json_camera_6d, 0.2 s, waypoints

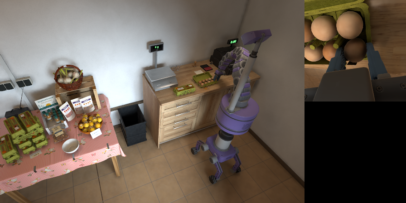R 767 -262 2186, -21 77 60, 88 -11 46, 42. Base. Camera 1502, 0 -73 -68
{"arm": {"position": [0.767, -0.262, 2.186], "rotation": [-0.418, -0.623, 0.661, 0.883, -0.108, 0.456], "gripper": 0.042}, "base": [0.000, 0.000, 0.000]}

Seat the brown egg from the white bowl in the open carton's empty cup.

{"arm": {"position": [0.766, -0.260, 2.188], "rotation": [-0.418, -0.623, 0.662, 0.883, -0.107, 0.457], "gripper": 0.057}, "base": [0.000, 0.000, 0.000]}
